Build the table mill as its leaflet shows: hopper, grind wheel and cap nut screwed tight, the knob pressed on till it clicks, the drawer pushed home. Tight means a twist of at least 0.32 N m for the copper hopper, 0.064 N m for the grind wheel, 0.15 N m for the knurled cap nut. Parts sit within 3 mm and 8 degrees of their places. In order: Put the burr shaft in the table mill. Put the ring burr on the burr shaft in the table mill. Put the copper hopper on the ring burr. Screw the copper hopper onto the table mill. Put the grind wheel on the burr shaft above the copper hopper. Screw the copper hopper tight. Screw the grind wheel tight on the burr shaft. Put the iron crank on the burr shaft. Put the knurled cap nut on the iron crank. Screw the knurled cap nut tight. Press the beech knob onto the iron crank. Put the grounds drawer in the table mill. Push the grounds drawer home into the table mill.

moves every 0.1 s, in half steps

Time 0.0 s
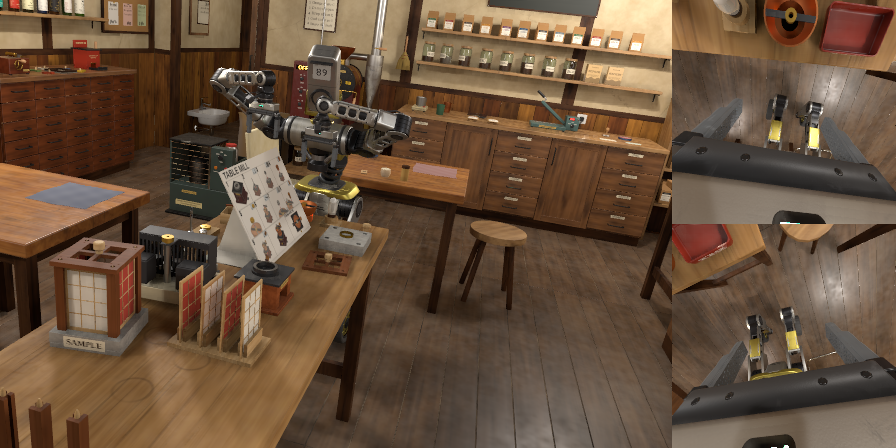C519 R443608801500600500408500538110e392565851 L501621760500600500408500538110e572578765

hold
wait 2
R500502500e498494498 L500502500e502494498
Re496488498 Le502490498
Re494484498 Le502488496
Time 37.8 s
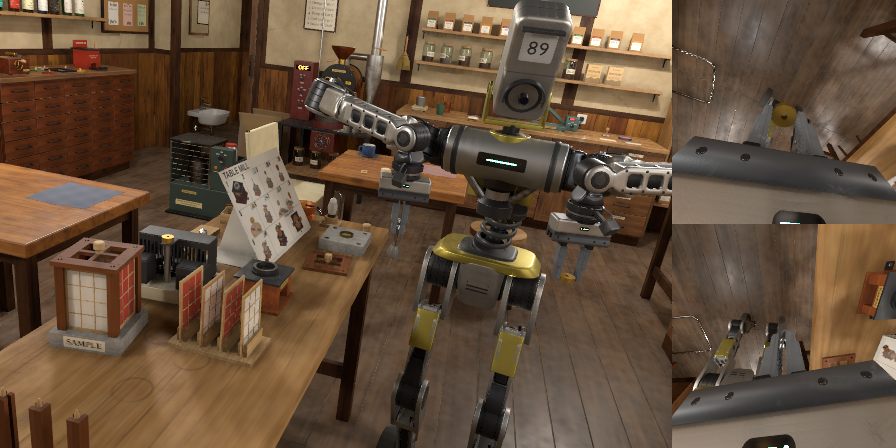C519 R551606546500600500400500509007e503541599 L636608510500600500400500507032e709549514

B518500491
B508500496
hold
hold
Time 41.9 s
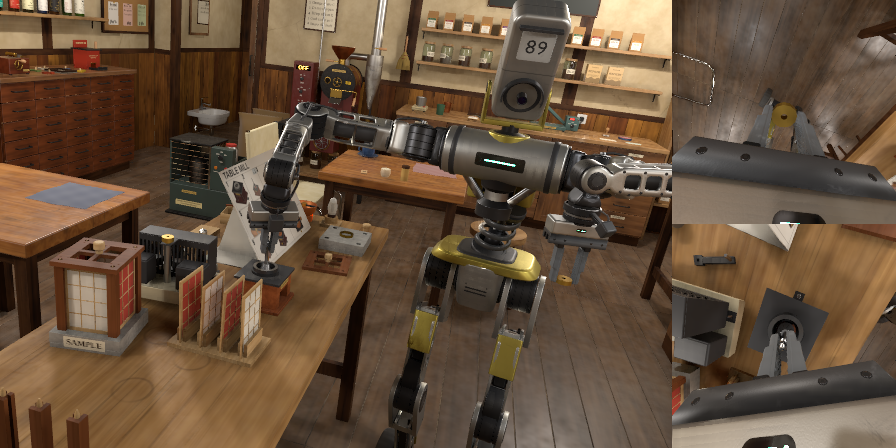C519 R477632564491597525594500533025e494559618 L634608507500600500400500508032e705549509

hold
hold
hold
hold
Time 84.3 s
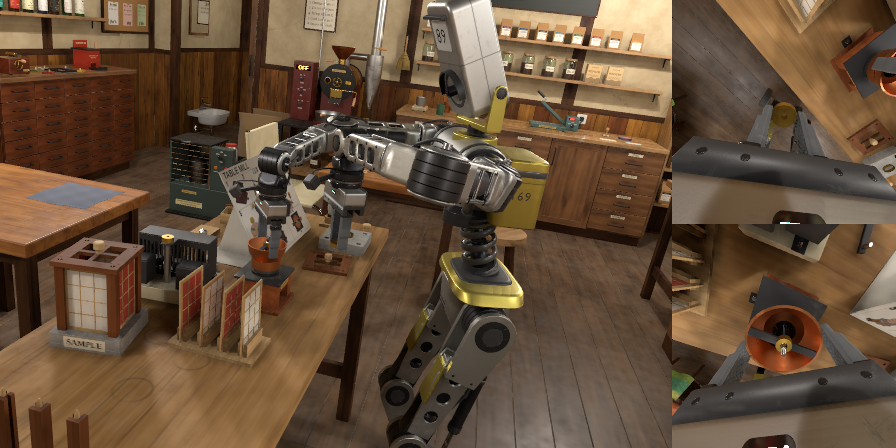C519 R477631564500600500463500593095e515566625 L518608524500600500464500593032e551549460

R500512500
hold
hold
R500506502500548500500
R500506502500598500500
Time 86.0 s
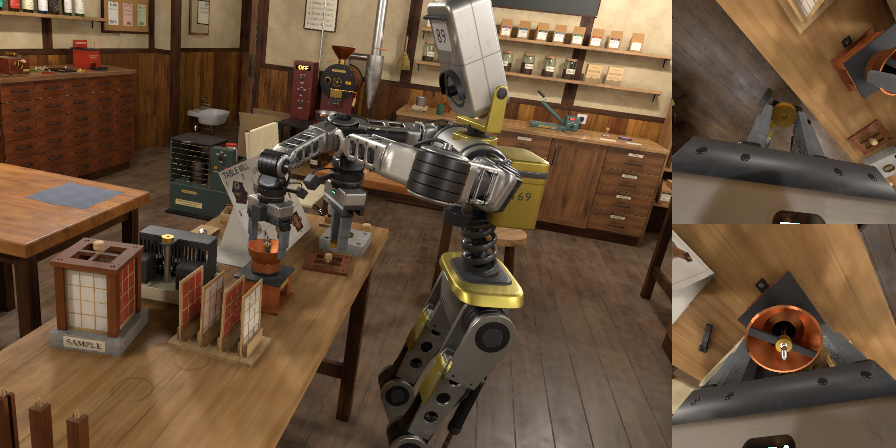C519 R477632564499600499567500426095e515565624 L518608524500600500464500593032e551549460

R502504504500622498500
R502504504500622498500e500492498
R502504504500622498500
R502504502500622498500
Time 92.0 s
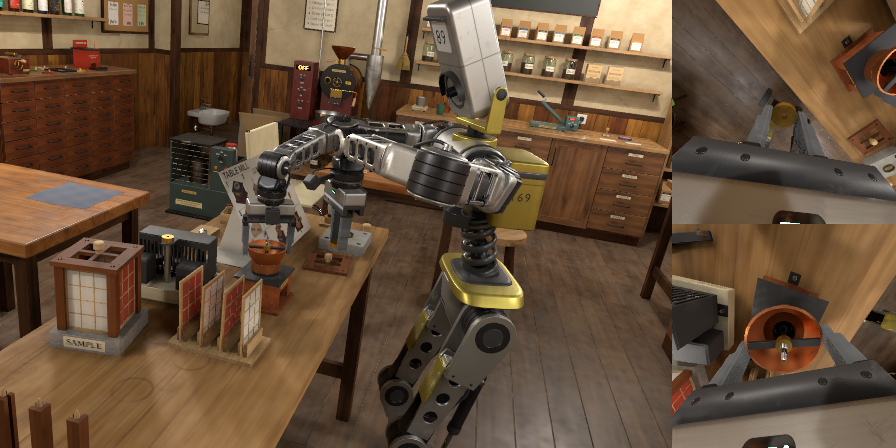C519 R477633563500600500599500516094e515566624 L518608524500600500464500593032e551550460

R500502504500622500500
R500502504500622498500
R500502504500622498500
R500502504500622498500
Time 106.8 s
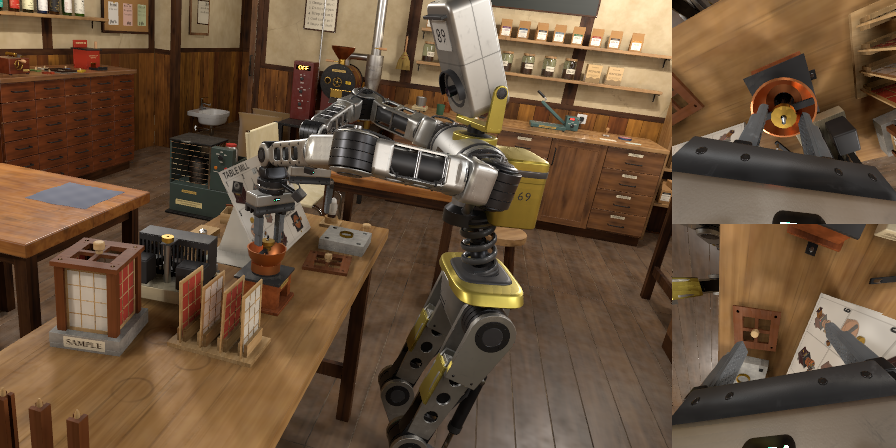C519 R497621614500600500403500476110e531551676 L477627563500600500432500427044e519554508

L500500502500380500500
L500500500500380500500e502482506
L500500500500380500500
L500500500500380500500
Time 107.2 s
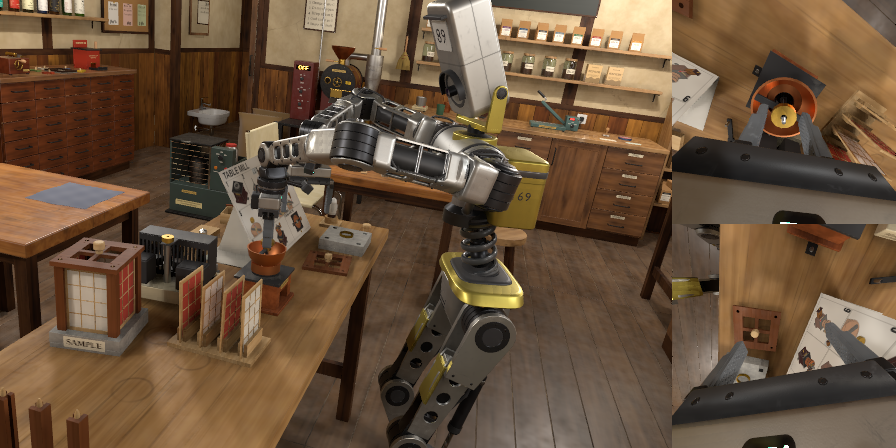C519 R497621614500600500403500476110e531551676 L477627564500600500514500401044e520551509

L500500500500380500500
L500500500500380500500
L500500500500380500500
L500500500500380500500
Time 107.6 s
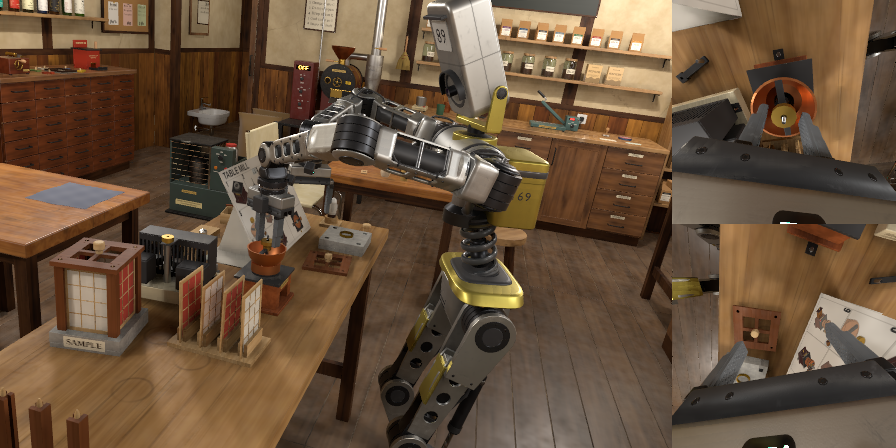C519 R497621614500600500403500476110e531551676 L477627564500600501585500448044e520548510

L500500500500380500500e503478514
L500500500500380500500
L500498500500388500460
L500500500500428498460
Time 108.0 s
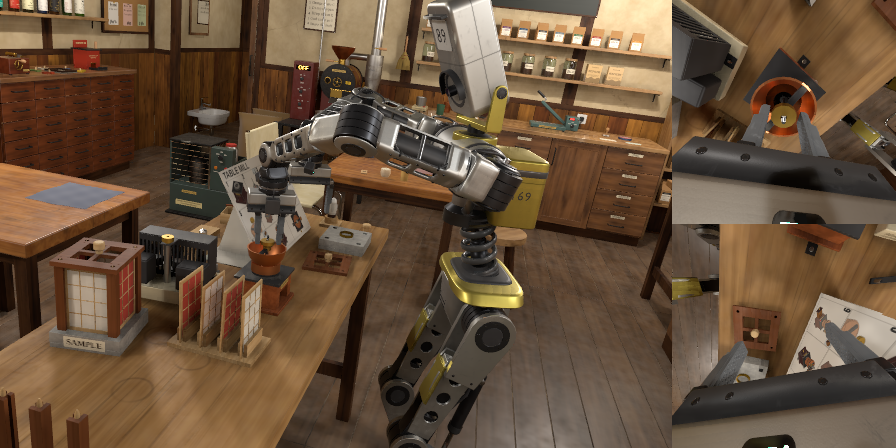C519 R497621614500600500403500476110e531551676 L477627564499600500596500527032e521544512

L500500500500474498460
L500500500500496500500
hold
L500504500
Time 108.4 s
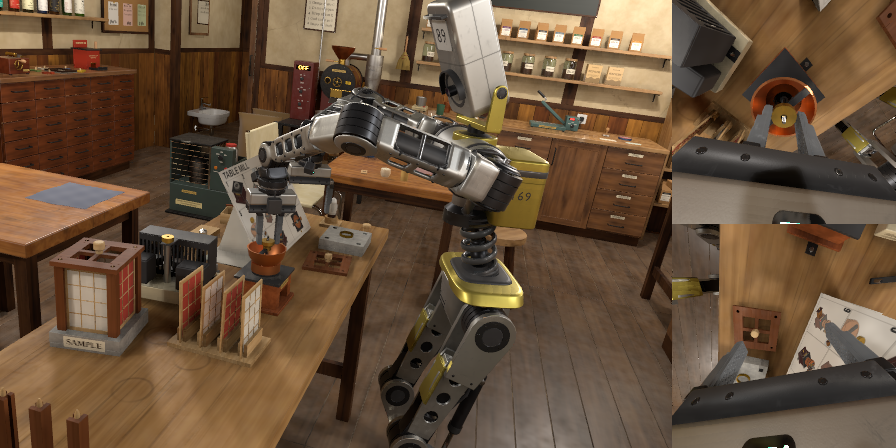C519 R497621614500600500403500476110e531551676 L477627564500600500595500532032e521544513

L500506500500510500500
L500508500500550500500
L500508500500596500500
L500508500500618500500
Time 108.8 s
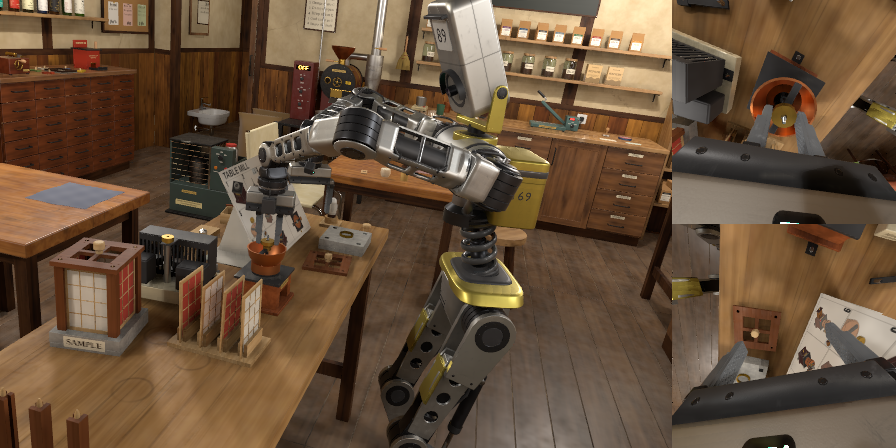C519 R497621614500600500403500476110e531551676 L477627564500600500599500487032e520545512

L500508500500622500500
L500508500500622500500
L500508500500624500500
L500508500500624500500
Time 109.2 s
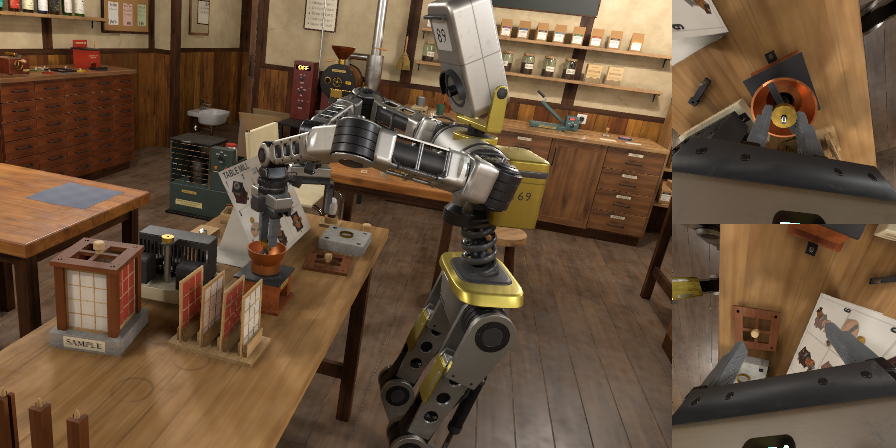C519 R497621614500600500403500476110e531551676 L477627564500600500561500421032e520549510

L500508500500624500500
L502508500500624500500
L502508498500624500500e498512496
L500508500500624500500e500510496
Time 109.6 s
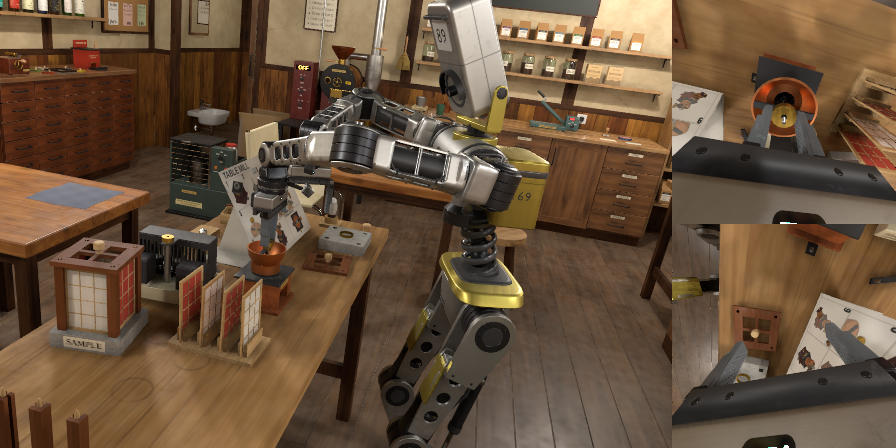C519 R497621614500600500403500476110e531551676 L477627564500600500476500403032e519552508

L500508500500624498500
L500508498500622498500
L502508498500622500500
L502508500500624500500
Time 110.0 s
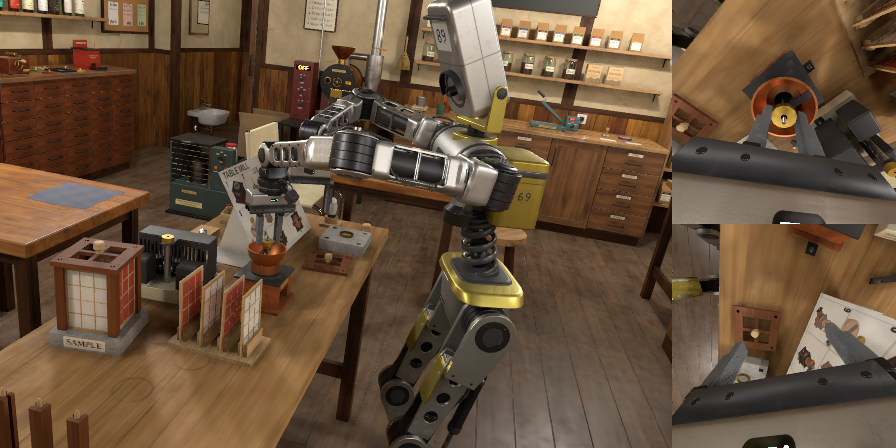C519 R497621614500600500403500476110e531551676 L477627564500600500405500468032e519555507

L500508500500624500500
L500508500500624500500
L500508500500624500500e500508498
L500508498500624500500e498508500
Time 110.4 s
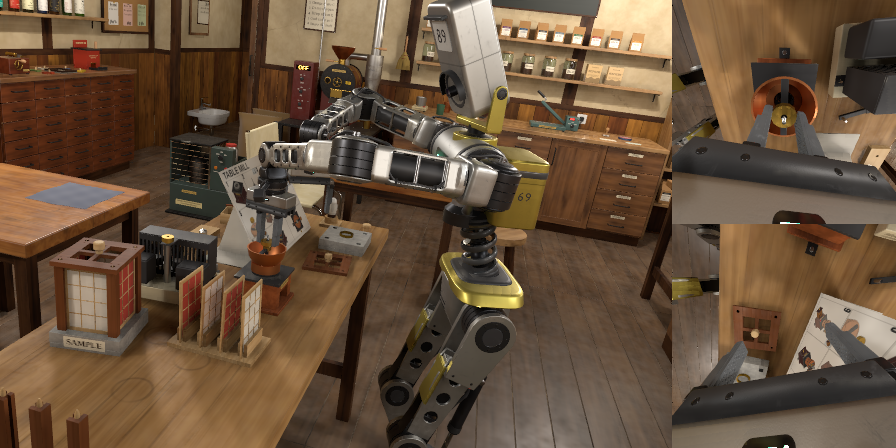C519 R497621614500600500403500476110e531551676 L477627564500600500416500555032e519557507

L500508498500622500500e500510496
L500508500500622500500e500508498
L500508500498624500500e500508500
L500508500498624500500
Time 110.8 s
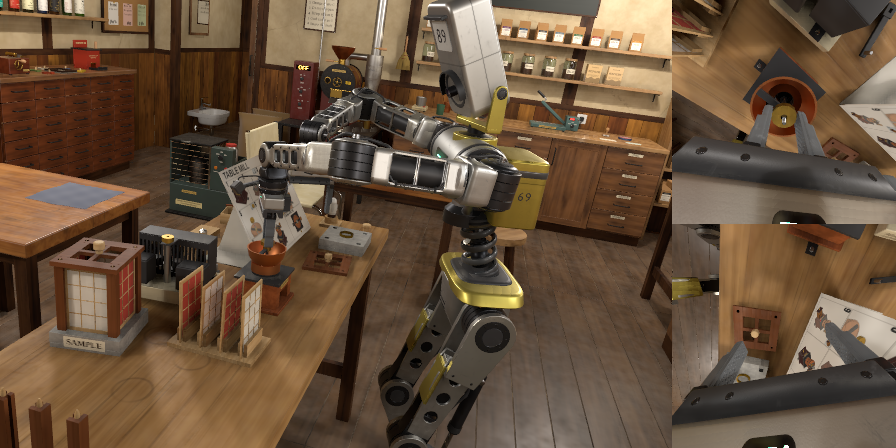C519 R497621614500600500403500476110e531551676 L477627564499600500490500600032e519558506

L500508500500624500500
L500508498500624500500
L500508500500616500500
L500508500500578498500
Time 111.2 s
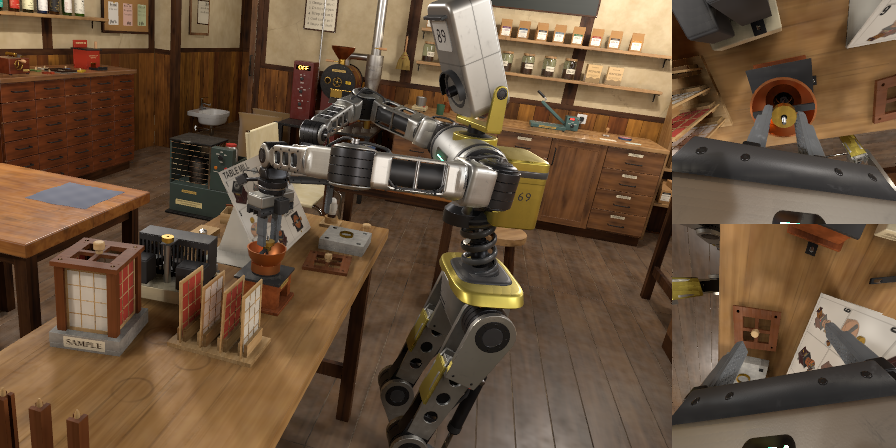C519 R497621614500600500403500476110e531551676 L477627564499600500562500579032e519560506

L500506500500536500512
hold
L500500498
hold
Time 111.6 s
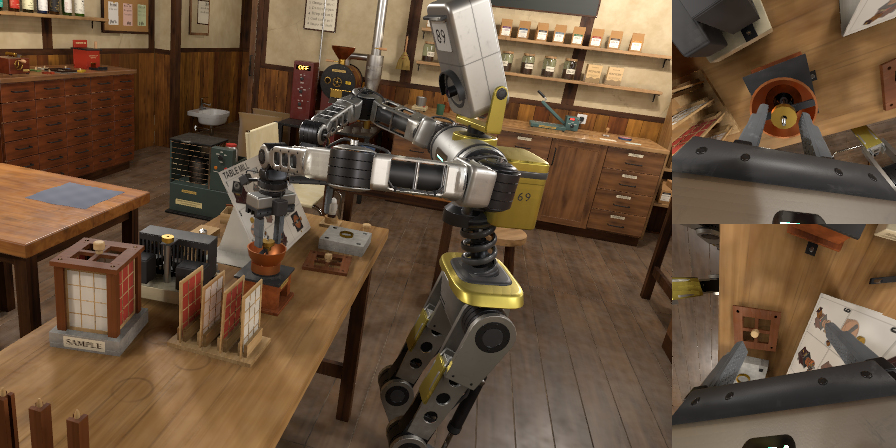C519 R497621614500600500403500476110e531551676 L477628564500600500573500568044e519561505

L500498500
hold
hold
L500500500500452500500
L500500500500402498500
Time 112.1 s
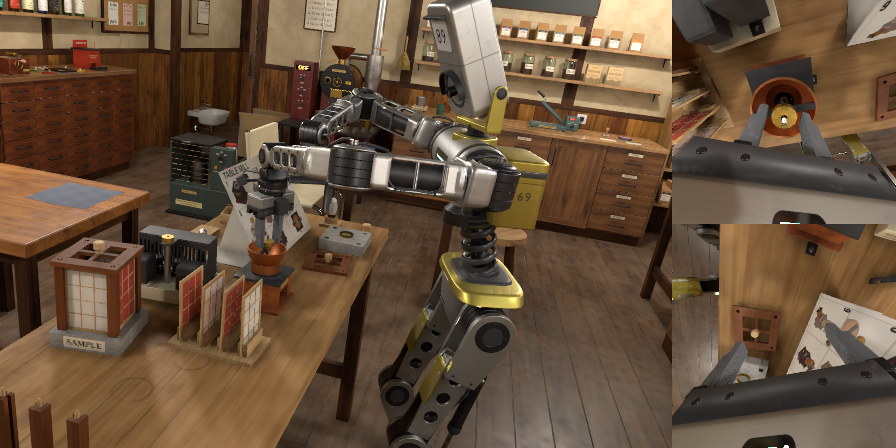C519 R497621614500600500403500476110e531551676 L477627564500600500555500583044e519561505

L500500500500382498500e500488504
L500498500500380500500
L500498500498380500500
L500500500500380500500
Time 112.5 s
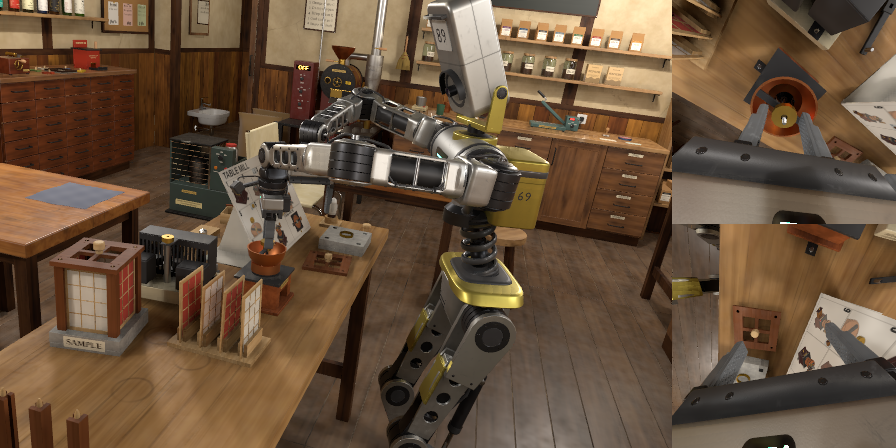C519 R497621614500600500403500476110e531551676 L477627564500600500482500598044e519559506

L500500500500380500500
L500498500500380500500
L500498500500380500500
L500500500500380500500e502486502
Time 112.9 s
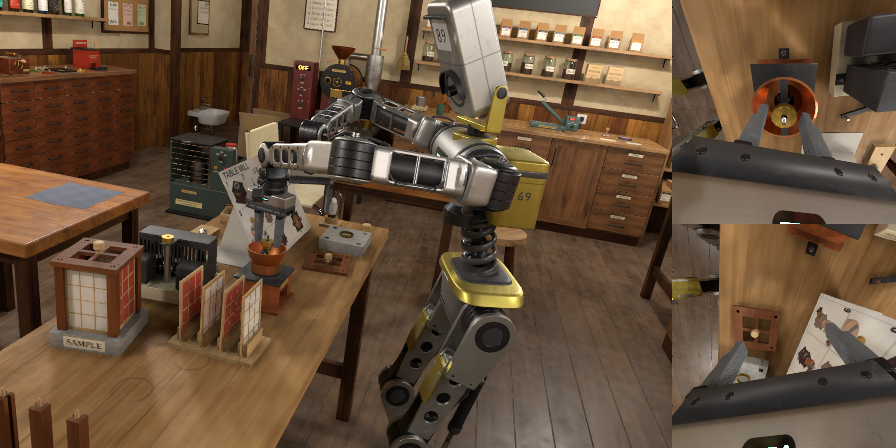C519 R497621614500600500403500476110e531551676 L477627564500600500408500538044e519558507

L500500500500380500500
L500500500500380500500
L500500500500380500500
L500500500500380500500
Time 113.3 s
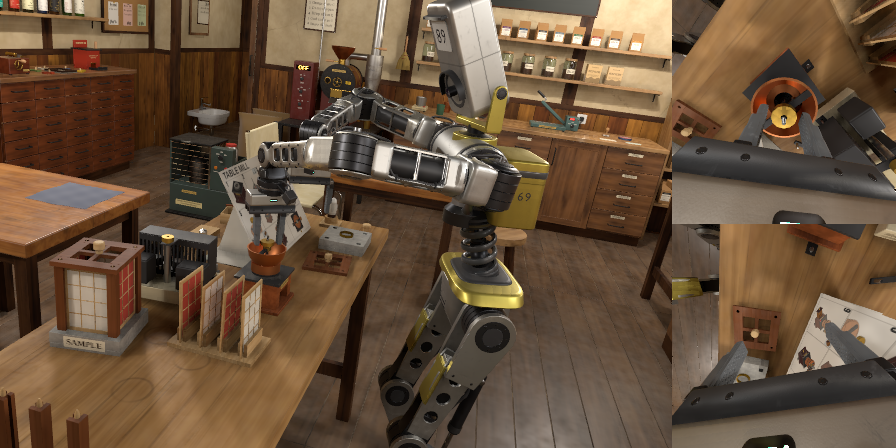C519 R497621614500600500403500476110e531551676 L477627564500600500412500453044e519555507

L500500500500380500500
L500500500500380500500e500486506
L500500500500380500500
L500500500500380500500
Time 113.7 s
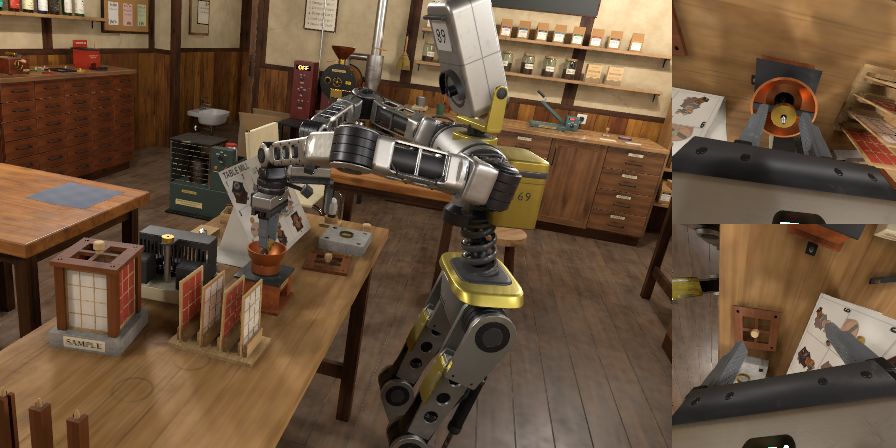C519 R497621614500600500403500476110e531551676 L477627564500600500470500404044e519553508

L502500500500380500500
L500500500500380500500
L500500500500380500500e503480510
L500500500500380500500
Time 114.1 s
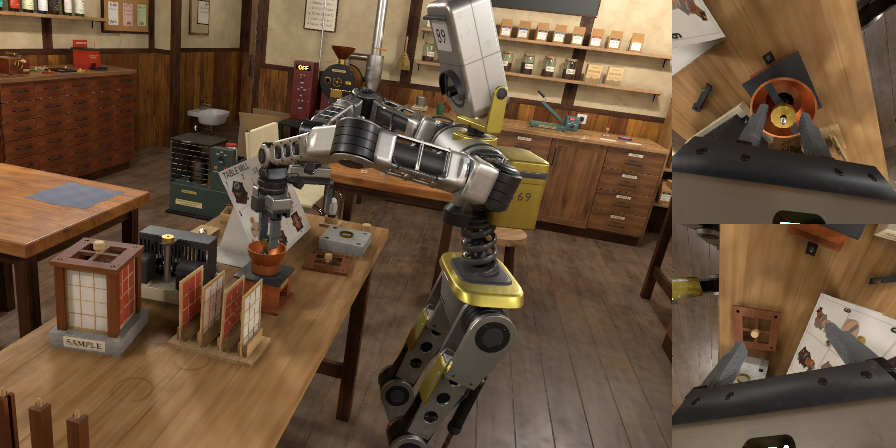C519 R497621614500600500403500476110e531551676 L477627563500600500564501423044e520550509

L500500500500380500500
L500500500500380498500
L500500500500380498500
L498500500500388500460
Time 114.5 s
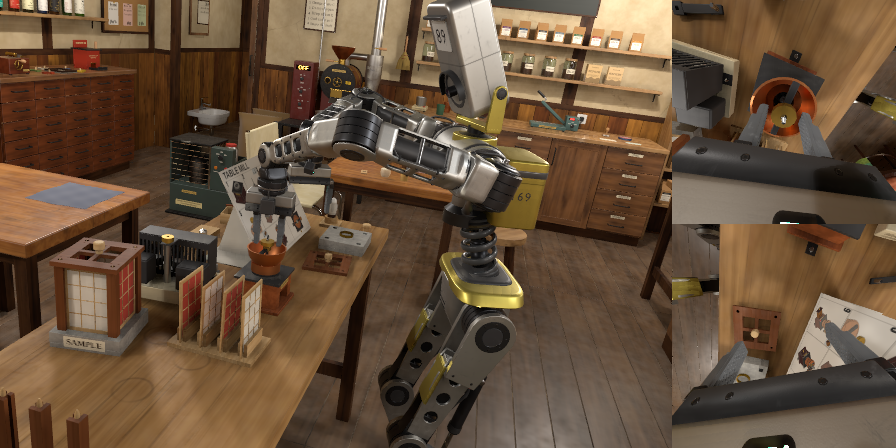C519 R497621614500600500403500476110e531551676 L477627564500600500600500501042e520546511

L500500500500428500460
L500498500500472500467
hold
L500500500
L500502500
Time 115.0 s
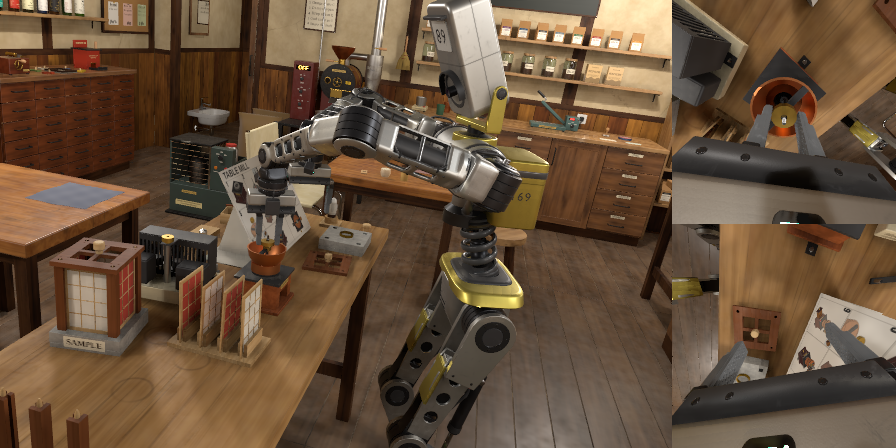C519 R497621614500600500403500476110e531551676 L477627564500600500597500522033e521545512

L500506500500508500500
L500506500500550500500
L500506500500594500500
L500506500500616500500
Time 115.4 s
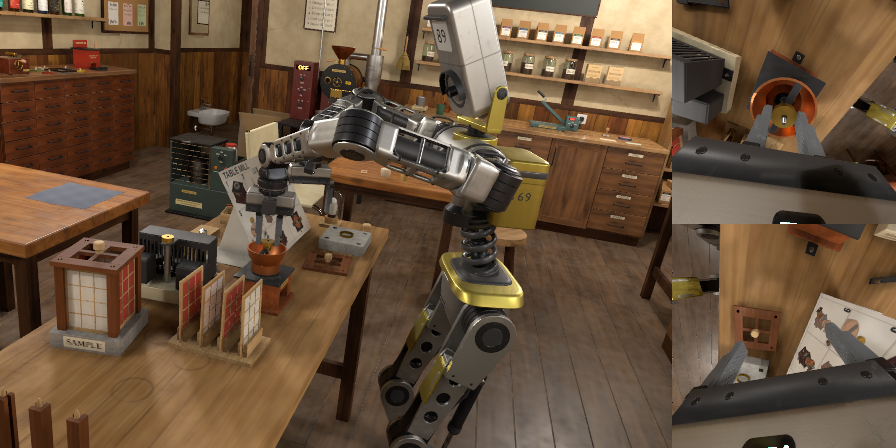C519 R497621614500600500403500476110e531551676 L477627564500600500599500488033e520547511

L500506500500620500500
L500506500500620500500
L500506500500620500500e498514494
L502506500500622500500
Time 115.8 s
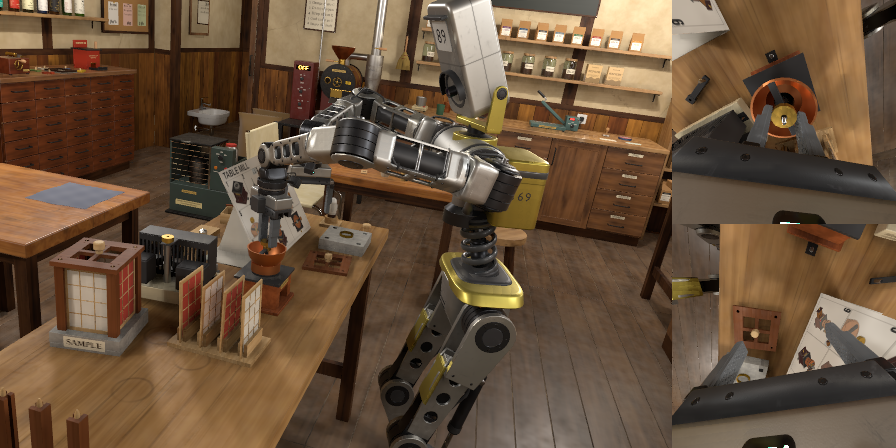C519 R497621614500600500403500476110e531551676 L477627564500600500555500416033e520550510

L502506500500622500500
L500506500500620500500
L500506500500620500500
L500506500500622500500
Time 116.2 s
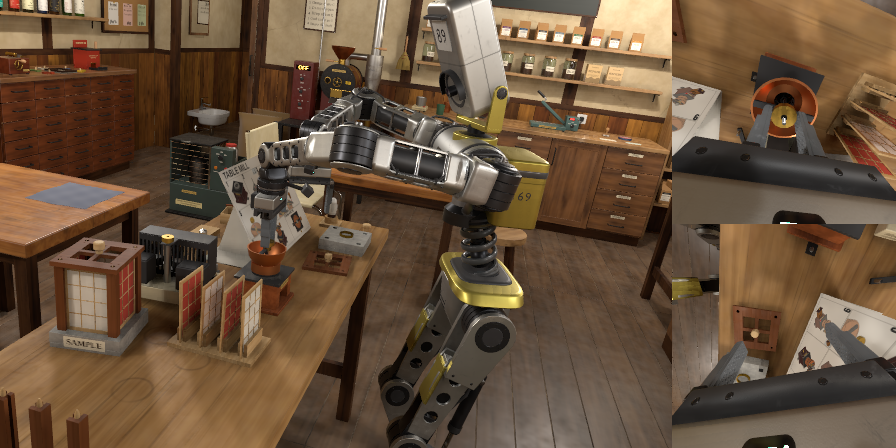C519 R497621614500600500403500476110e531551676 L477627564500600500470500404033e519553508

L502506500500622500500
L502506498500620500500e498508498
L500506498500620498500
L500506500500622498500
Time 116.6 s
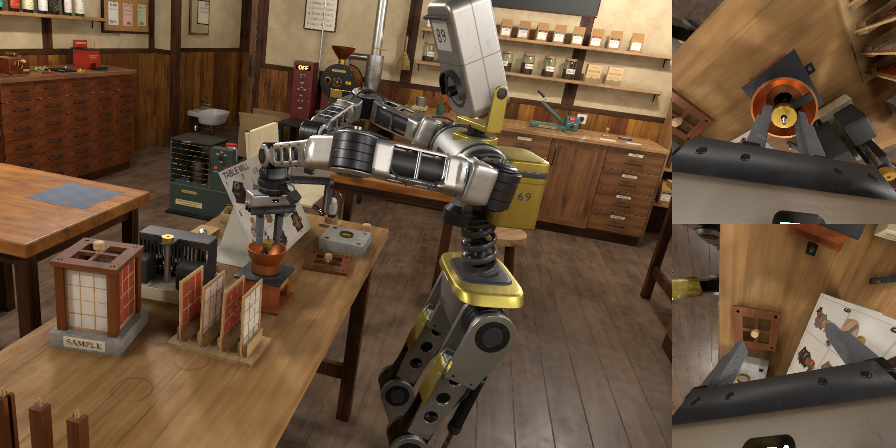C519 R497621614500600500403500476110e531551676 L477627564500600500412500452033e519555508

L500506500500622500500
L502506500500620500500
L500506500500620500500
L500506500500622500500
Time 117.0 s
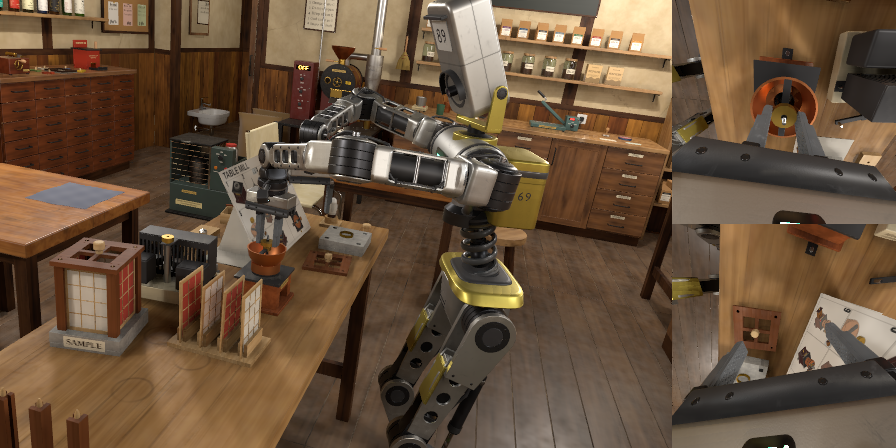C519 R497621614500600500403500476110e531551676 L477627564500600500412500547033e519558507

L500506498500622500500
L500506500500622500500e500506498
L500506500500620500500
L500506500500620500500
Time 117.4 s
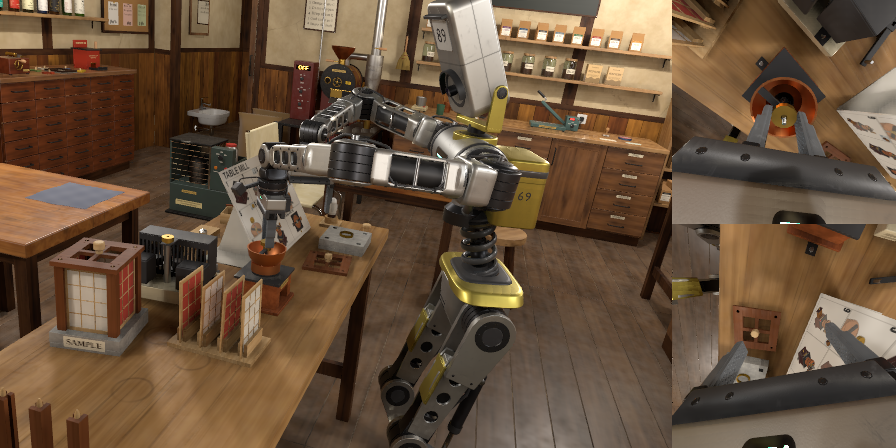C519 R497621614500600500403500476110e531551676 L477627564500600500480500598033e519559506

L500506500500620500500
L500506500500622500500
L500506500500614500500
L500506500500576500500
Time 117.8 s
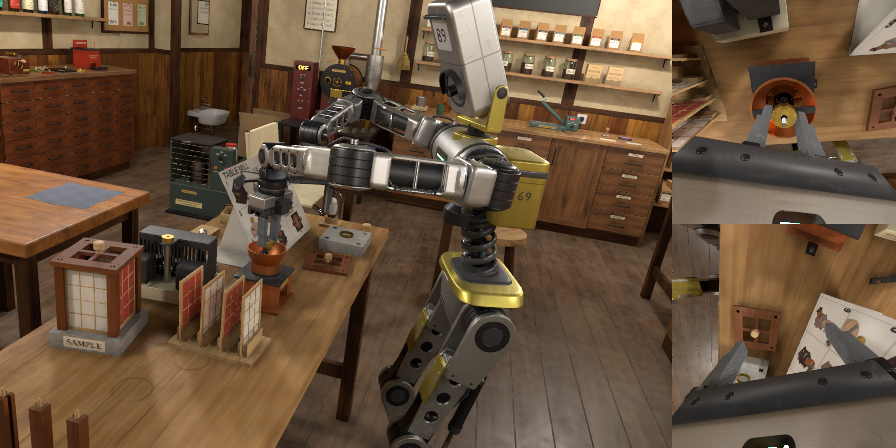C519 R497621614500600500403500476110e531551676 L477627564500600500561500579033e519561506

L500506500500534500511
L500504500500512500500
L500502500
hold
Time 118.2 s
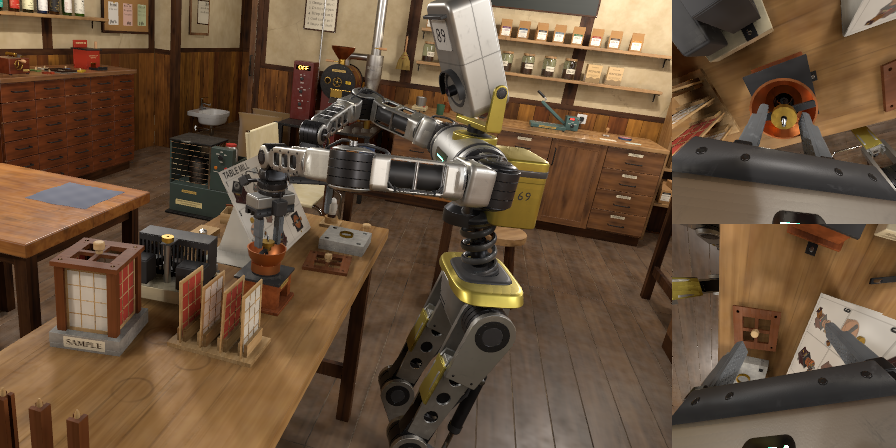C519 R497621614500600500403500476110e531551676 L477628564500600500573500568044e519561506

hold
hold
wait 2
L500500500500450500500
L500500500500402500500e502488500
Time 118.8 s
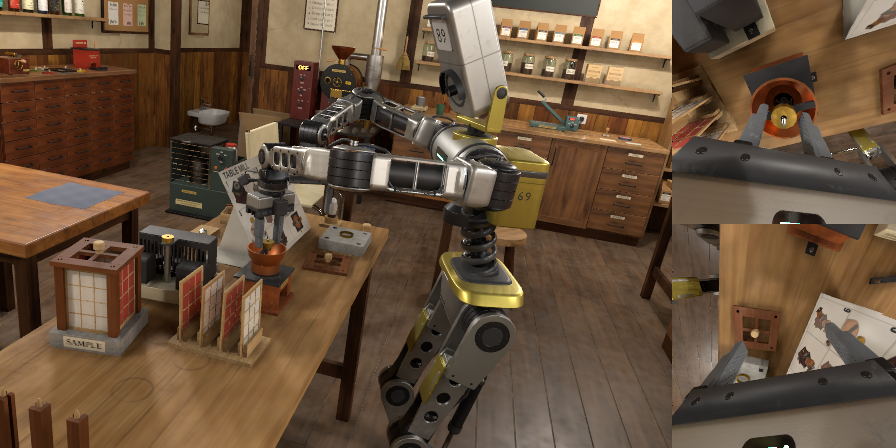C519 R497621614500600500403500476110e531551676 L477628564500600500570500571044e519561506

L500500500500382500500
L502498500500380500500
L500498500500380500500
L500500498500380500500
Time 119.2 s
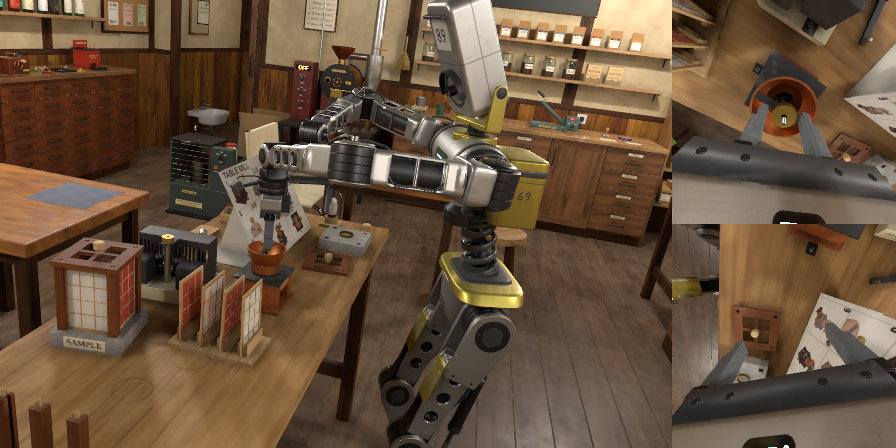C519 R497621614500600500403500476110e531551676 L477627564500600500481500598044e519559506

L500500500500380500500
L500498500500380500500e502486502
L500498500502380500500
L500500500500380500500
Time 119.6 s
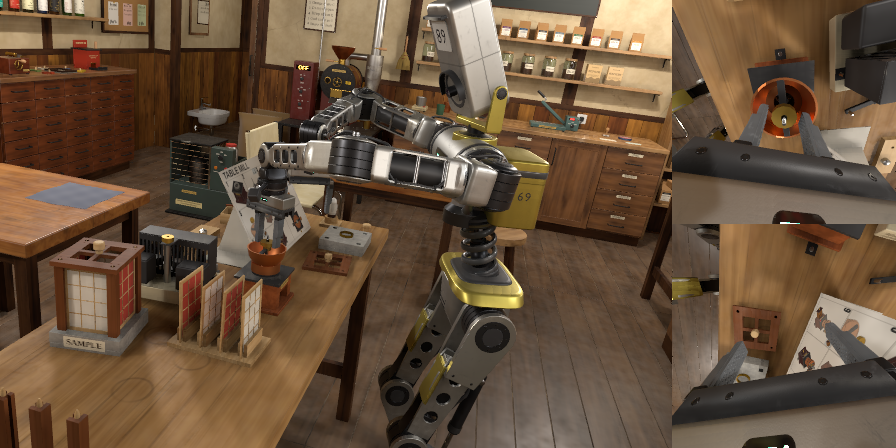C519 R497621614500600500403500476110e531551676 L477627563500600500412500547044e519557507

L500500500500380500500
L500500500500380500500
L500500500500380500500
L500500500500380500500e500486506
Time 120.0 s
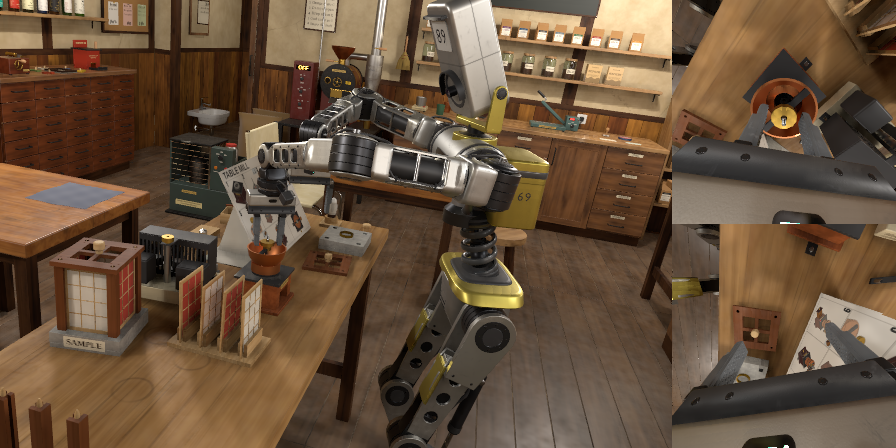C519 R497621614500600500403500476110e531551676 L477627563500600500404500472044e519556507

L500500502500380500500
L502500500500380500500
L500500500500380500500
L500500500500380500500
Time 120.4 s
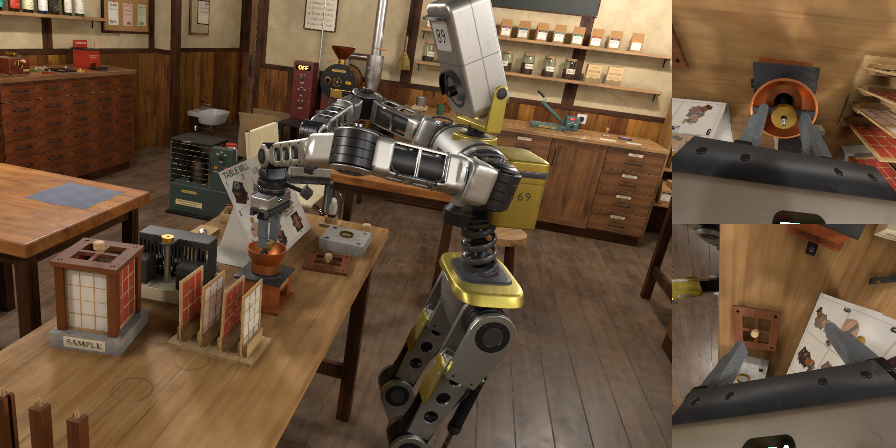C519 R497621614500600500403500476110e531551676 L477627564500600500471500404044e519553508

L500500500500380500500e502482506
L500500500500380500500
L500500500500380500500
L500500500500380500500
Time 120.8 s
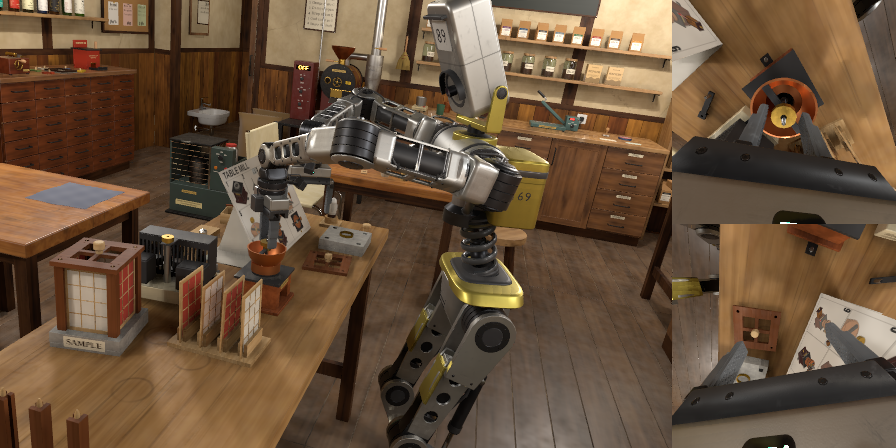C519 R497621614500600500403500476110e531551676 L477627564500600501556501417044e520550509

L500500500500380500500
L500500500500380500500
L500500500500380498500e503480516
L500500500500388498460
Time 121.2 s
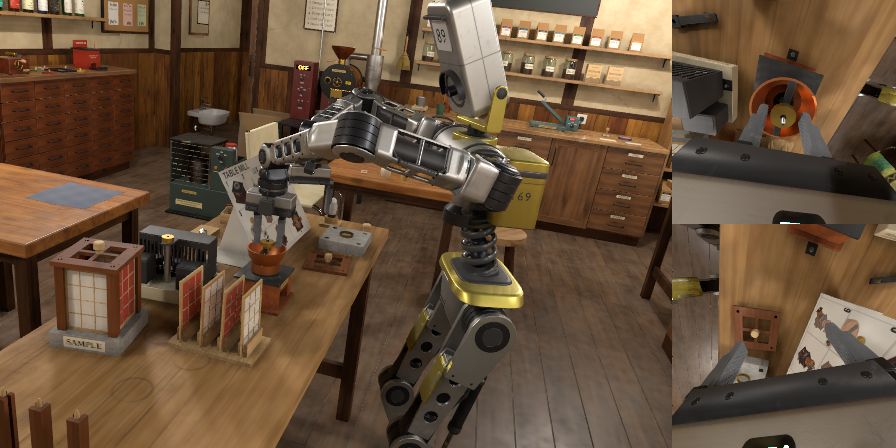C519 R497621614500600500403500476110e531551676 L477627563500600500600500491044e520546511

L500498500500428500460
L500500500500472500460
L500500500500496500490
L500500500500502500490
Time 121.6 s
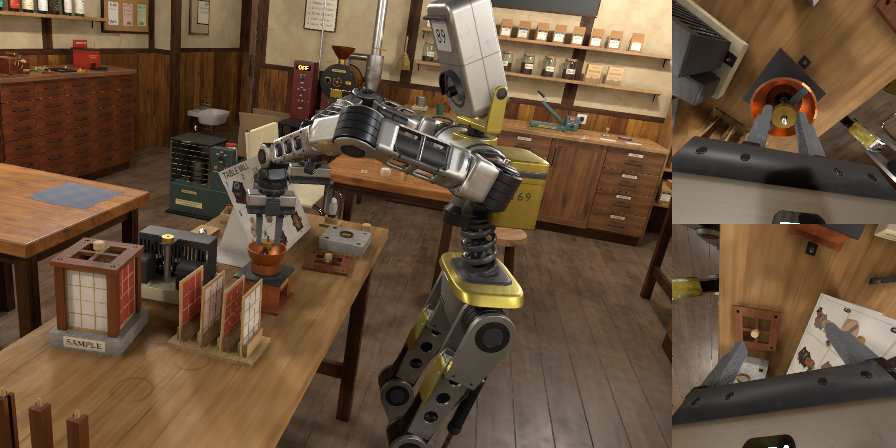C519 R497621614500600500403500476110e531551676 L477627564500600500597500523032e521545513

L500502500500502500490
L500506500500508500500
L500506500500548500500
L500506500500594500500
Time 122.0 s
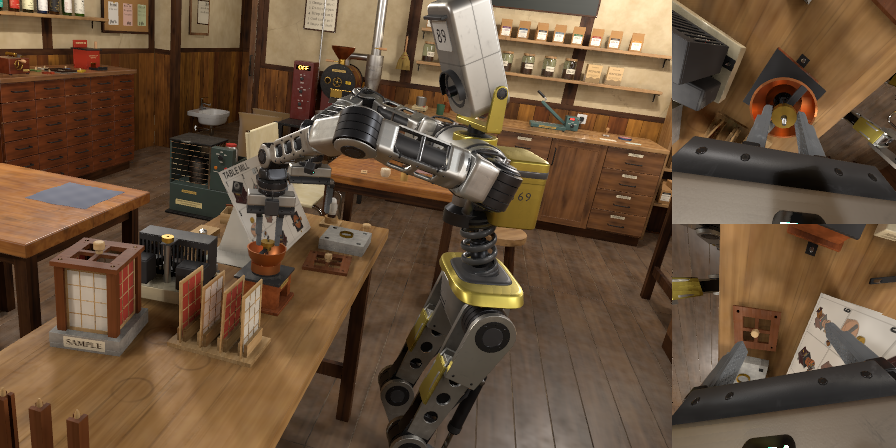C519 R497621614500600500403500476110e531551676 L477627564500600500600500509032e520545512

L500506500500616500500
L500506500500620500500
L500506500500620500500
L500506500500620500500
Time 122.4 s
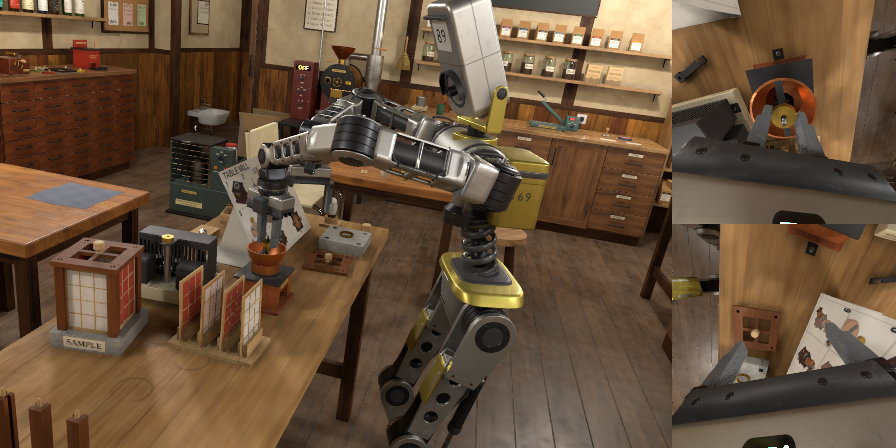C519 R497621614500600500403500476110e531551676 L477627564500600500579500439032e520549510

L500506500502622500500
L500506500502622500500
L500506500500622500500
L500506500500622500500e500508496
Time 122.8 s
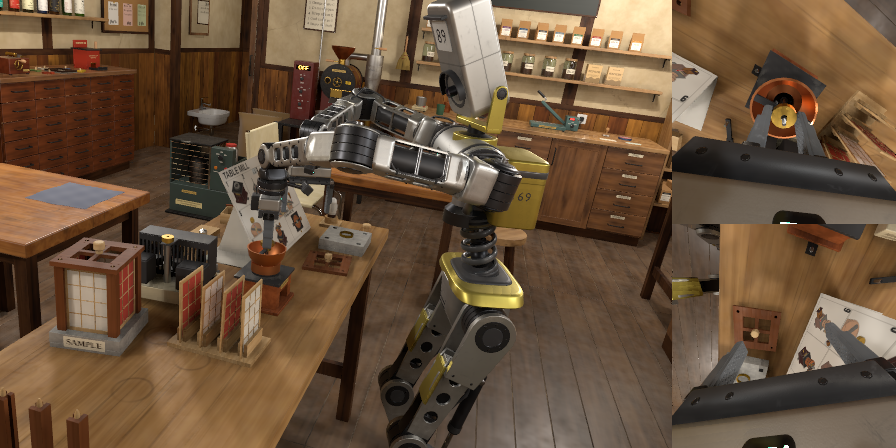C519 R497621614500600500403500476110e531551676 L477627563500600500503500400032e519553509

L500506500500620500500
L500506500502620500500
L502506500502622498500
L502506500500622500500
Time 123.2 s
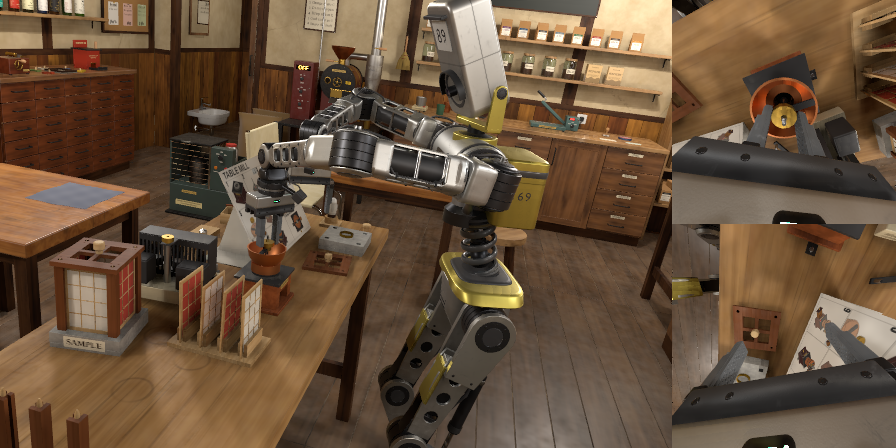C519 R497621614500600500403500476110e531551676 L477628563500600500418500442032e519555508

L502506500500620500500
L502506500500620498500
L500506500500622498500
L500506500500622498500
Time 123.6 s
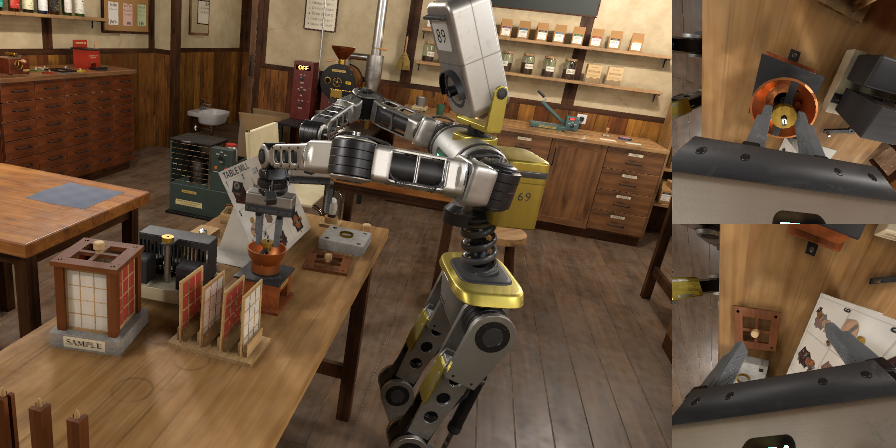C519 R497621614500600500403500476110e531551676 L477628564500600500404500526032e519557507

L502506500500620500500e500504498
L502506500500620500500
L500506500500622500500
L500506500500622498500
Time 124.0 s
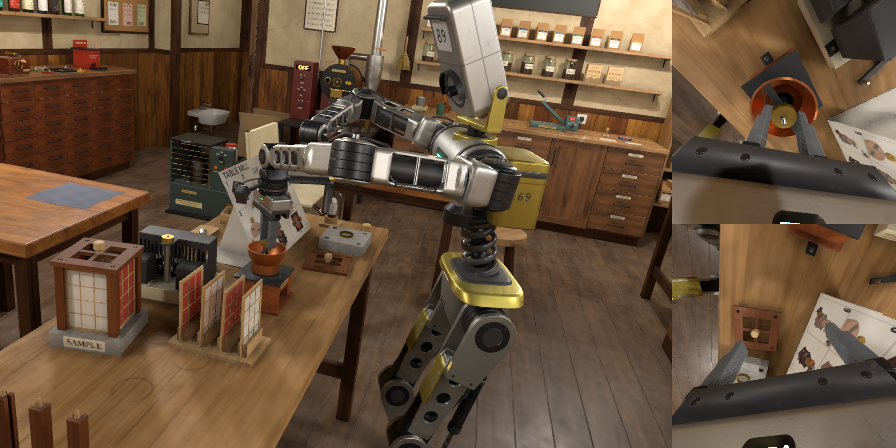C519 R497621614500600500403500476110e531551676 L477628564499600500459500591032e519558506

L500506500500620498500
L500506500500620500500
L502506500500622500500
L500506500500614500500
